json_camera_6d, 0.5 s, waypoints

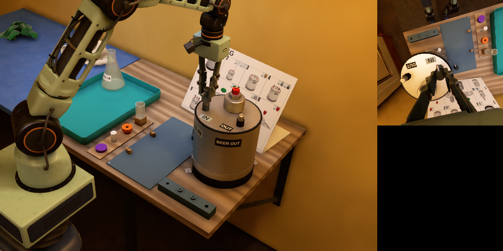R 58 -114 1361, -5 80 60, -80 -39 46, 23. Base. Camera 1813, 5 -80 -60
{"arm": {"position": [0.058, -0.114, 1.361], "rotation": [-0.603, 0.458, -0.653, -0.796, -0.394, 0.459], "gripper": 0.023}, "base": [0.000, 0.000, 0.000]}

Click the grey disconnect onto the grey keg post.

{"arm": {"position": [0.058, -0.104, 1.369], "rotation": [-0.603, 0.458, -0.653, -0.796, -0.394, 0.459], "gripper": 0.009}, "base": [0.000, 0.000, 0.000]}
